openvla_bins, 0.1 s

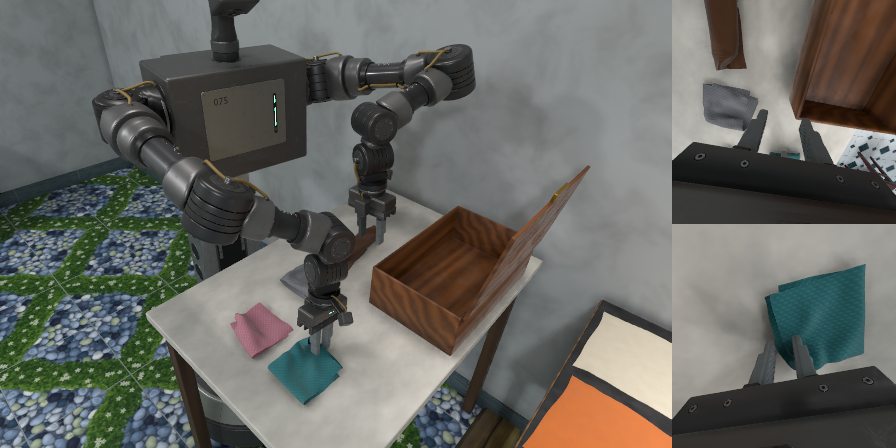R -35 278 989, -7 90 43, -69 27 -67, 24. L 87 27 1073, 2 85 53, 72 35 -60, 45. Base. Camera 822, 4 -82 -57

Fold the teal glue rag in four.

129 127 130 130 128 127 55 128 128 128 128 128 128 105 128 128 128
